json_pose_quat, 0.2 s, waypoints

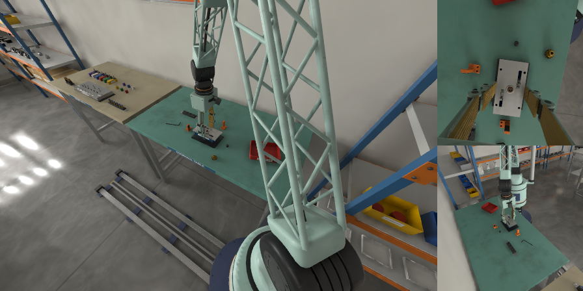R 721 4 73, 0 0 -100, -61 79 0, 79. Base. Head -21 48. Camera 54 182 686, 63 -24 -74, -35 -94 0
{"arm": {"position": [0.721, 0.004, 0.073], "rotation": [0.001, -0.324, 0.946, -0.001], "gripper": 0.079}, "base": [0.000, 0.000, 0.000], "head": [-0.359, 0.834]}

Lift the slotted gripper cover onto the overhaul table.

{"arm": {"position": [0.725, 0.000, 0.149], "rotation": [0.000, -0.318, 0.948, -0.002], "gripper": 0.072}}
